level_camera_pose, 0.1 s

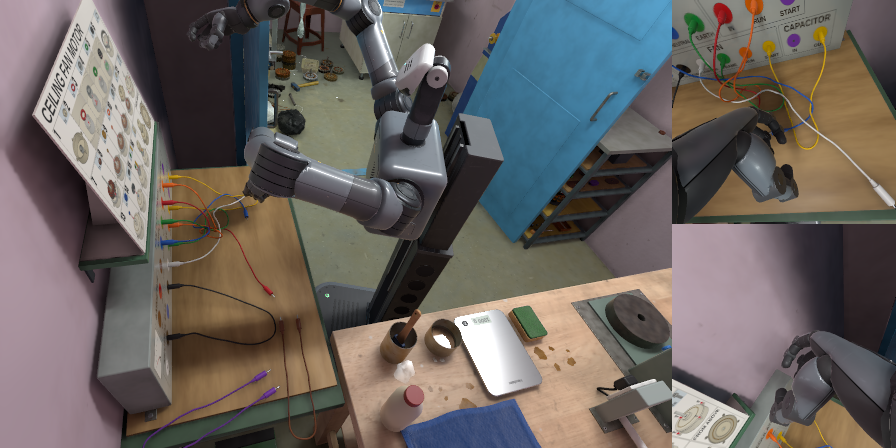R -282 446 949, -55 57 -61, -60 24 77, 18, tips 17 23 107, 26 70 109, 6 44 75, -13 40 66. L -102 857 881, 17 89 43, 75 -40 53, 18, tips 17 -23 108, 26 -70 109, 6 -44 75, -13 -40 67. Base. Camera 951, 12 74 66, 99 -16 0
R430611487445557439440524577018t500500500i500500500m500500500r500500500 L474714470517589543575460553018t500500500i500500500m500500500r500500500 B500500500

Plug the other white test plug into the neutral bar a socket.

Rt500501500 L477716482518591537589469534018t501501500
